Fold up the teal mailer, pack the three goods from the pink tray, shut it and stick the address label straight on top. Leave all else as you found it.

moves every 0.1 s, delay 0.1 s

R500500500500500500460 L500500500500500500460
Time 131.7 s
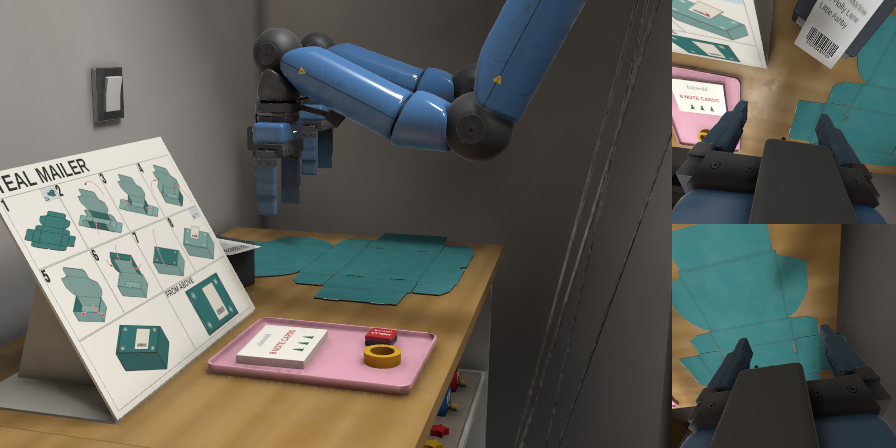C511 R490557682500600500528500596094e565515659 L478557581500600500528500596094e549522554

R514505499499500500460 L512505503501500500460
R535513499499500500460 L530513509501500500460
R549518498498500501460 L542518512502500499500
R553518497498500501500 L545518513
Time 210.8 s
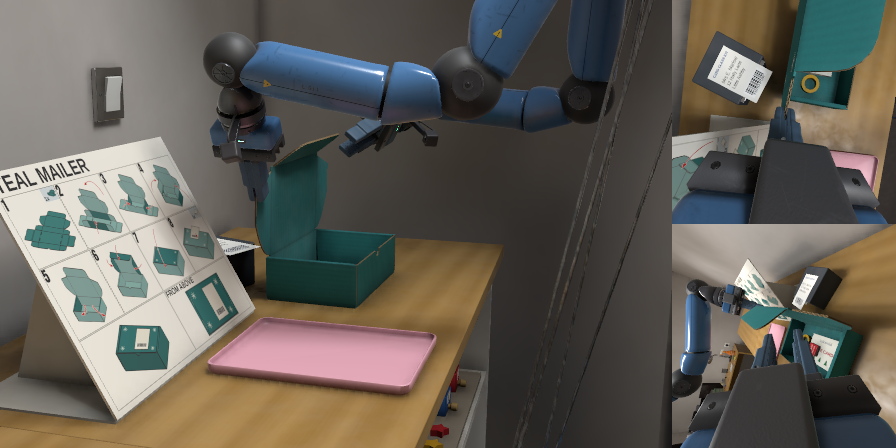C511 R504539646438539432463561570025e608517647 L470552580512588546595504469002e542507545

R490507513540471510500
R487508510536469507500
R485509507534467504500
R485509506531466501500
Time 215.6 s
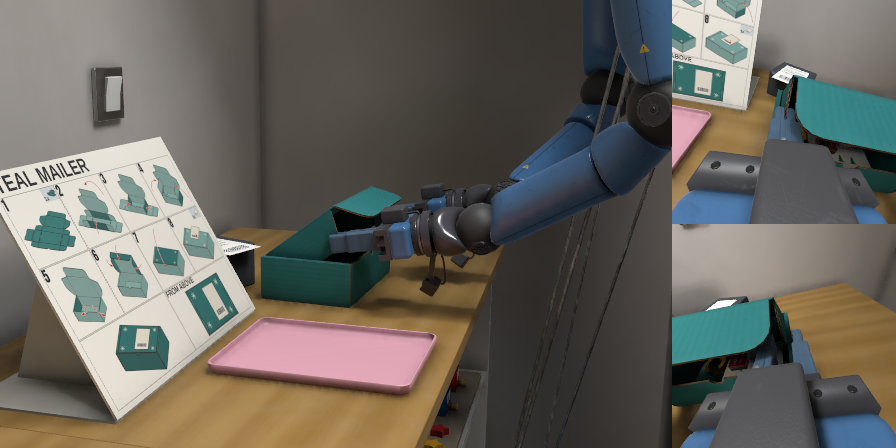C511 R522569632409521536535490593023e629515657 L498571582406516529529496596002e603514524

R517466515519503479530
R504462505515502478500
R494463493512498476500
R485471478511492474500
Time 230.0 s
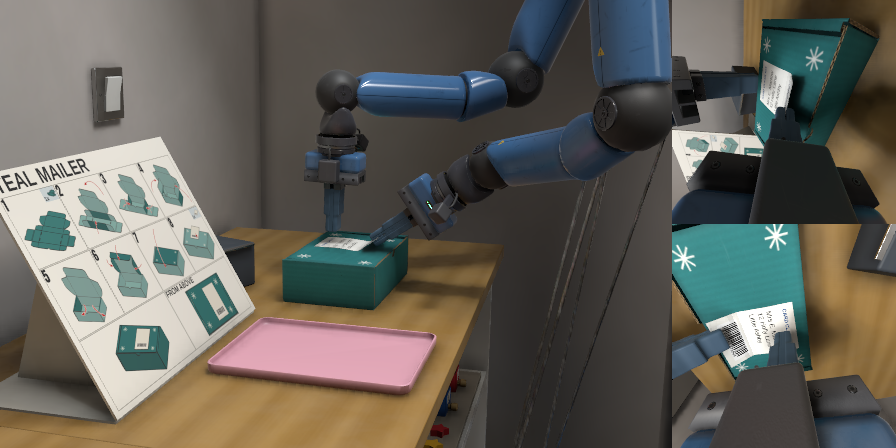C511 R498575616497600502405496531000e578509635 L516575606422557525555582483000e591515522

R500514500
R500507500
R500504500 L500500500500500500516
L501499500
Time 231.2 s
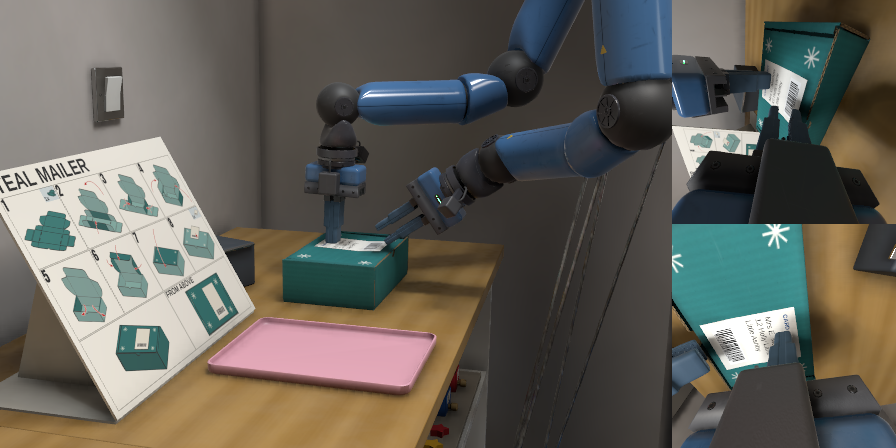C511 R498578616496600501405496531000e577509635 L521571604422558525555582483016e592514517

R508496498 L506483460497500491504
R518495494 L502482452497499489500
R526498492 L500482452498497488540
R521503495 L494484457500495488540
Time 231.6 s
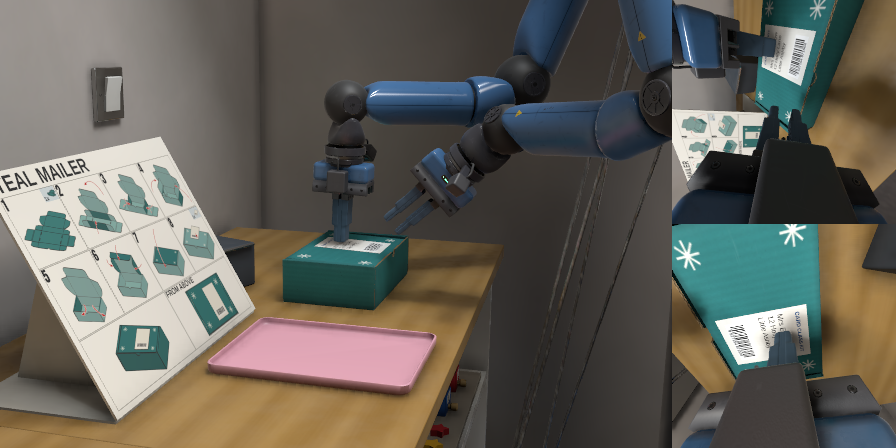C511 R505577614497600502405496531000e584512635 L522563584432571521568571481016e606508507

R509507498 L487487462501492487540
R501507500 L482489463502490486530
L479489463502490486500
R499504501 L477489461503490486500
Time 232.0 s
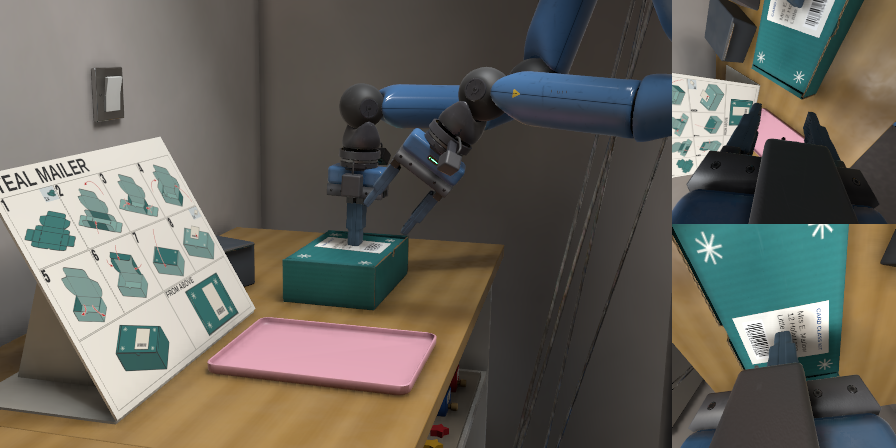C511 R508578613496600501405496531000e586512635 L516557568446582516583556493060e619508523

L476489459503488484500
L479490464503489486500
L488495480501494492500
hold
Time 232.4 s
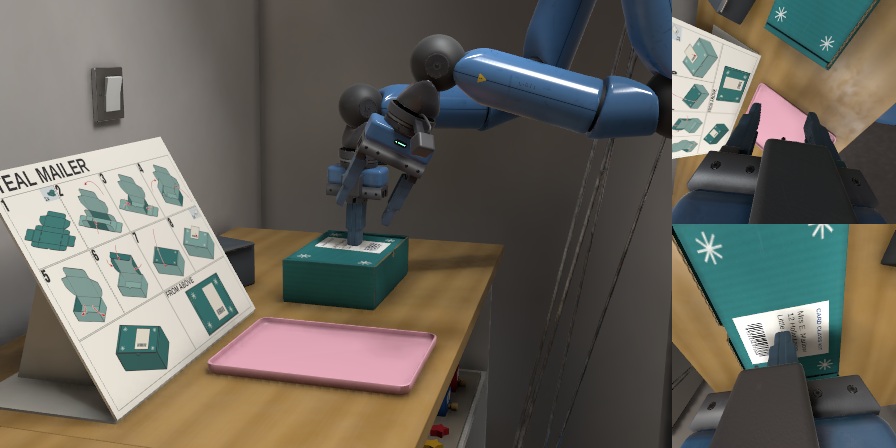C511 R508578613497600501405496531000e586512635 L508553554460591514592540507060e610513538

hold
R500502501
R503498500 L499500500
R510495498
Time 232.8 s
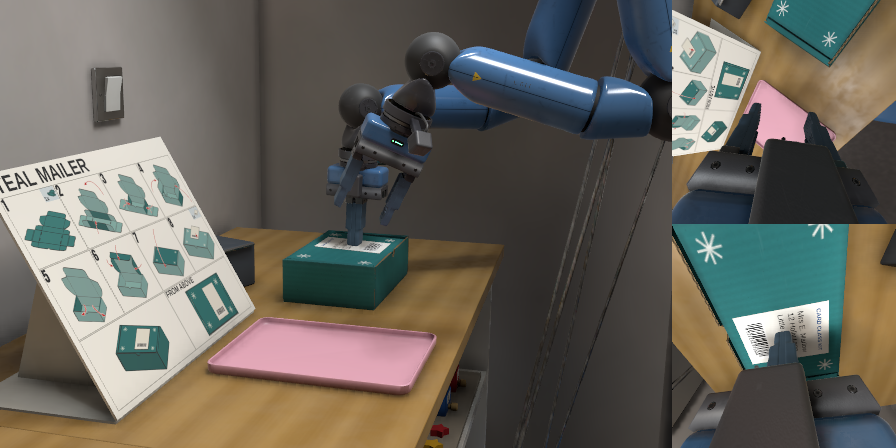C511 R508578613497600501405496531000e586513635 L508553554460591513592539507060e610513537

R521496494
R525501492
R517506495
R506507498
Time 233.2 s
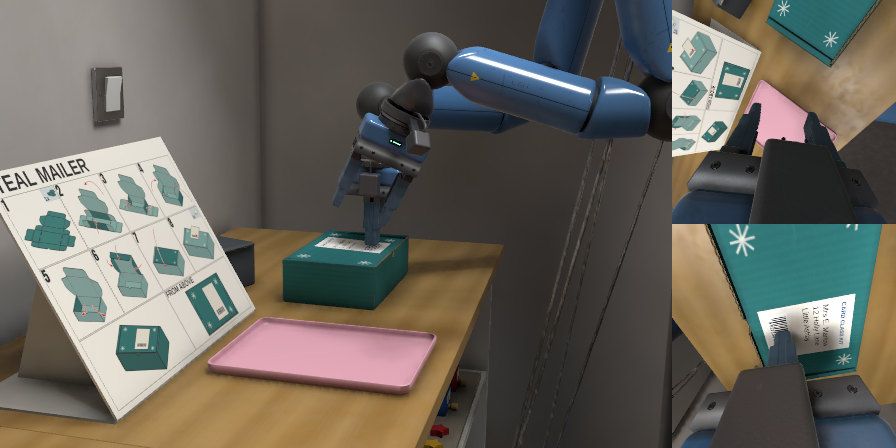C511 R516579611496600502405496531000e594515637 L508553554460591513592540507060e609513537

R500505499
hold
hold
R500504500
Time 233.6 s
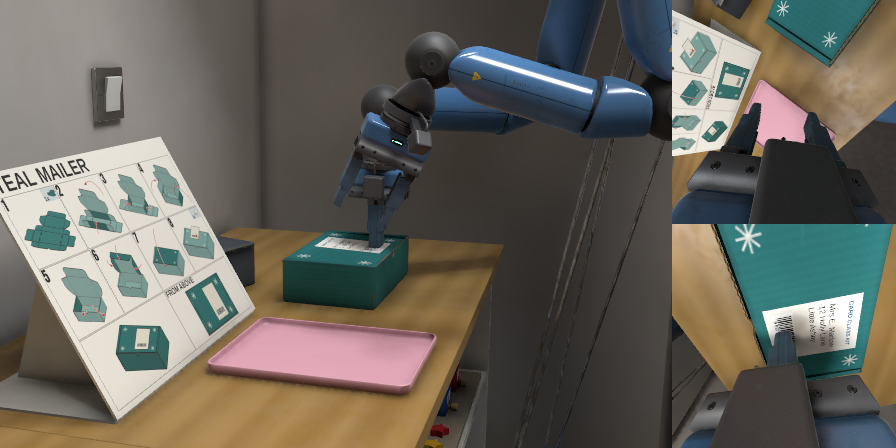C511 R517579610496600501405496531000e594515637 L508553554460591513592540507060e610513537

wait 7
L499500499
hold
hold
R500492500
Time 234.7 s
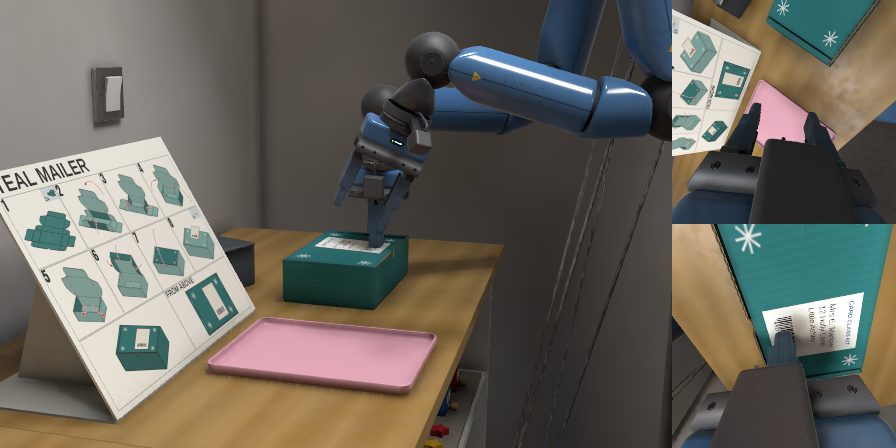C511 R517579610496600501405496531000e594515637 L508553554460591513592540507060e609513537

R501481503500502500540
R505476518499513501540 L499500500
R513477536498525502540
R516477545498532503540
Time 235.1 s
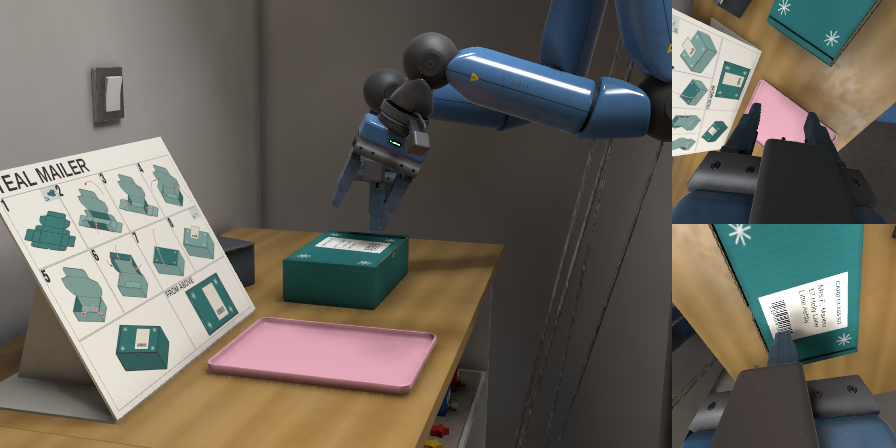C511 R519570618495600501413495548003e599516640 L507554553460591513592539507060e609513537

R517478546499534503540
R516478546499535502540
R516478546499535501528
R515478545499536501500
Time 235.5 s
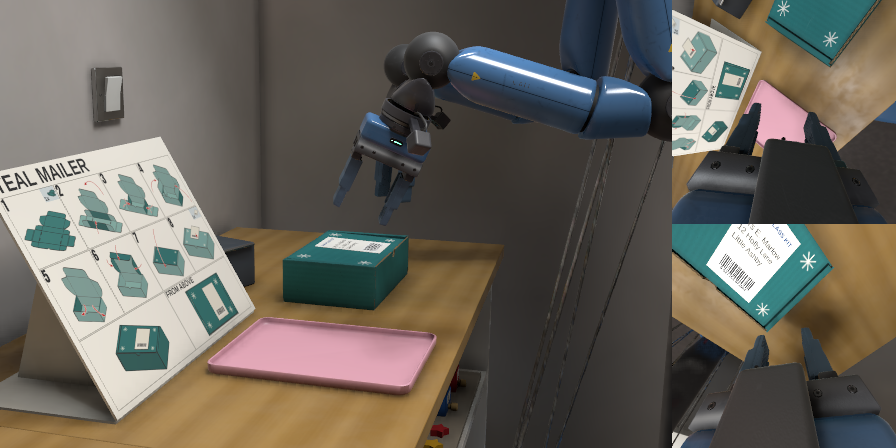C511 R527560638492600502449494586060e609517643 L508553554460591513592540507060e609513537

R514480541499534501500
R509488526499521500500
R503496510500508500500
hold
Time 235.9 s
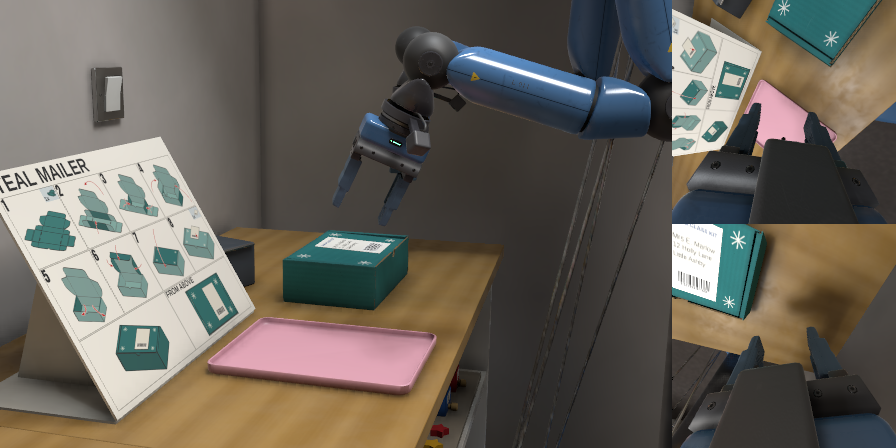C511 R531554650492600503479496598060e612517644 L507553554460591513592539507060e609513537

R500500500
hold
hold
hold
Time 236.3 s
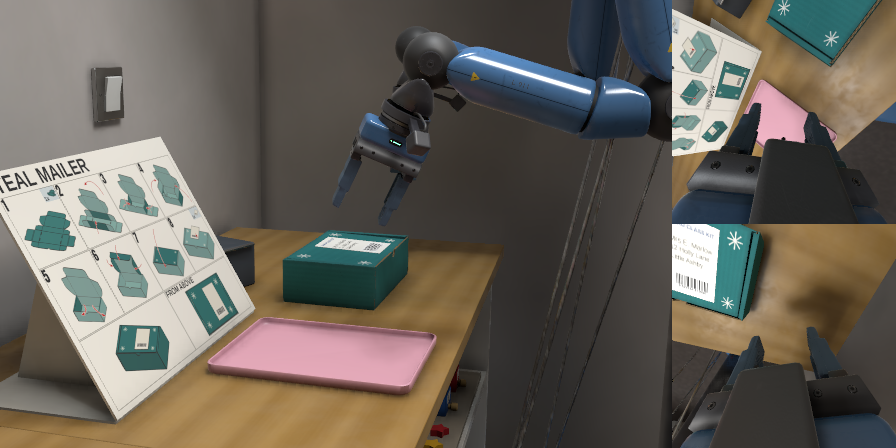C511 R530554650492600503479495598060e612517644 L507553554460591513592539507060e609513537

hold
hold
hold
hold
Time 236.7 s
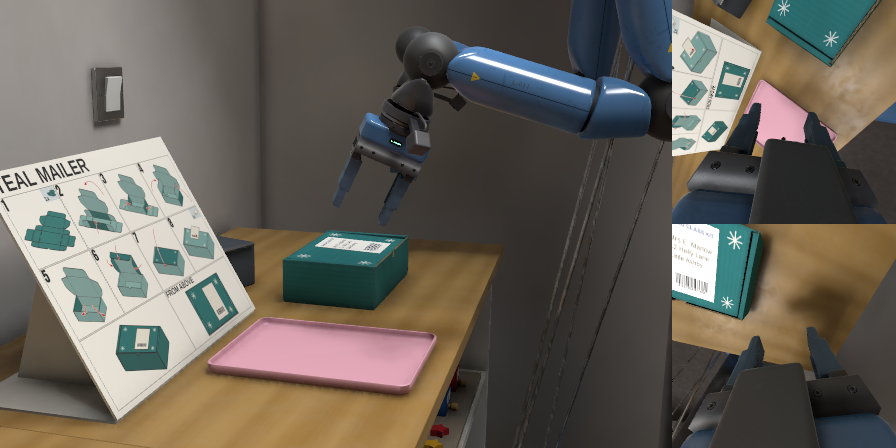C511 R531554650492600503479495598060e612517644 L507553554460591513592539507060e609513537

hold
hold
hold
hold
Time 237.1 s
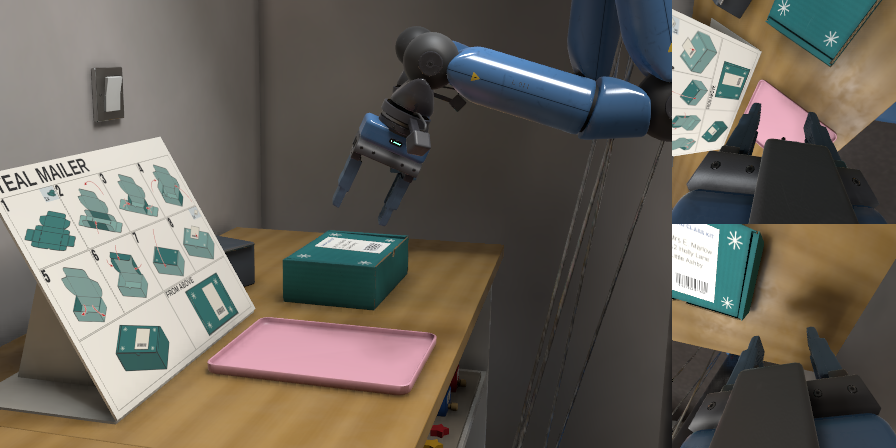C511 R530554650492600503479495598060e612517644 L507553554460591513592539507060e609513537

done
